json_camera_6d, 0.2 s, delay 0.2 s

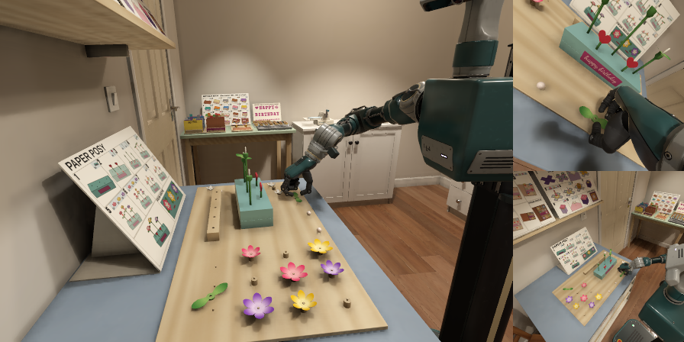R 137 86 941, 4 95 32, -99 7 -11, 11, tips 17 29 106, 17 65 108, 6 43 74, -10 40 66, -21 39 60. Base. Camera 404, -3 -95 -32
{"arm": {"position": [0.137, 0.086, 0.941], "rotation": [0.127, 0.313, -0.941, -0.991, 0.075, -0.109], "gripper": 0.011, "thumb": [0.017, 0.029, 0.106], "index": [0.017, 0.065, 0.108], "middle": [0.006, 0.043, 0.074], "ring": [-0.010, 0.040, 0.066], "little": [-0.021, 0.039, 0.060]}, "base": [0.000, 0.000, 0.000]}

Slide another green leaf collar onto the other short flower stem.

{"arm": {"position": [0.137, 0.096, 0.944], "rotation": [0.127, 0.312, -0.942, -0.991, 0.073, -0.109], "gripper": 0.010, "thumb": [0.017, 0.028, 0.106], "index": [0.017, 0.065, 0.108], "middle": [0.006, 0.043, 0.074], "ring": [-0.010, 0.040, 0.066], "little": [-0.021, 0.039, 0.060]}, "base": [0.000, 0.000, 0.000]}
